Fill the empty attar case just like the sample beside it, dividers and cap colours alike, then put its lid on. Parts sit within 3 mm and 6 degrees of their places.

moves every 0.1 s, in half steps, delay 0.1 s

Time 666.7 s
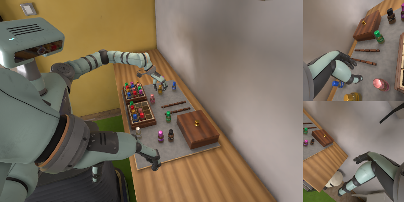C540 R487565284500600500597500526081t513490603i518589604m503590605e430573237 L508642449499600499405499531030t513482605i518439606m503440606e421603489

L563502577501496498500
L565504575501496498500
L563508574503494497500
L552512559
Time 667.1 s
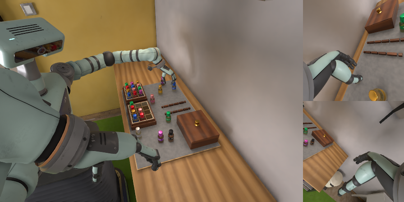C540 R487565284500600500597500526081t513490603i518589604m503590605e430573237 L523642466499600499404499529030t513482605i518439606m503440606e430605484

L536514541
L518510523501498498500
hold
L498502499
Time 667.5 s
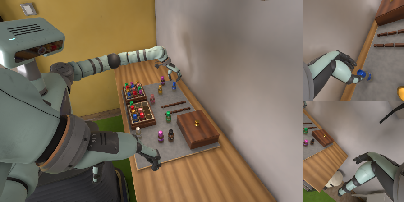C540 R487565284500600500597500526081t513490603i518589604m503590605e430573237 L532644476500600499404500527030t513482605i518439606m503440606e437605477

hold
hold
hold
L498522499502500501500t500493500i500506500m500506500
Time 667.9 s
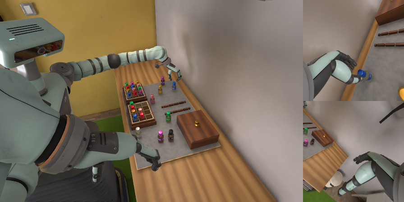C540 R487565284500600500597500526081t513490603i518589604m503590605e430573237 L532644476500600500404500526030t513482605i518439606m503440606e437606477

L497540500
L499534502t500493500i500506500m500506500
L499518502t500494500i500506500m500506500
L498508499i500506500m500506500
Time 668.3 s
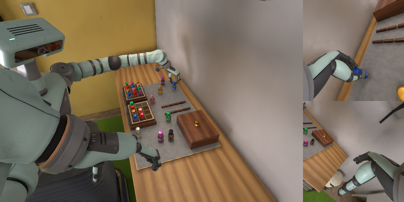C540 R487565284500600500597500526081t513490603i518589604m503590605e430573237 L532650476500600500404500526017t513475605i518446606m503446606e438608476

Lt500497499i500502499m500502499
Lt500495498
Li499501499
hold
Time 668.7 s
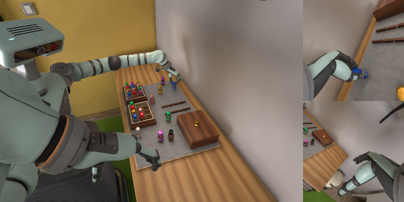C540 R487565284500600500597500526081t513490603i518589604m503590605e430573237 L532651476500600500404500526015t513475605i518447605m503447606e438609476

L497498500
L496480499500502500500
L492456494
L477438478500502500500
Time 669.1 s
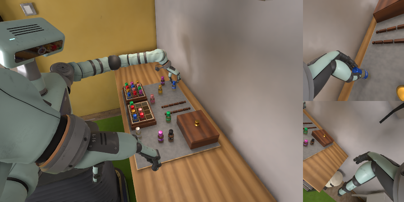C540 R487565284500600500597500526081t513490603i518589604m503590605e430573237 L531648476500600500404500527016t513475605i517446606m503447606e438608477

L458432460500504500500
L442442448500504500500
L434458439499504502500
L429472432499504502500
